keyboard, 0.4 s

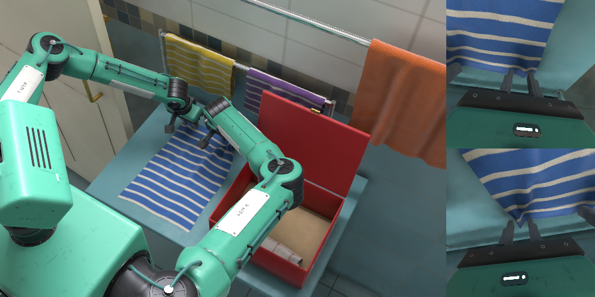R 1 1295 938, 13 96 23, -85 -1 53, 30. L -126 1300 1014, 14 96 22, -85 0 53, 30. Base. Camera 1328, -1 82 57, 100 1 0

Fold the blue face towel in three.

R> a2 r36 s14 k2 j1 z3 L> a9 r37 s6 k2 j3 z3
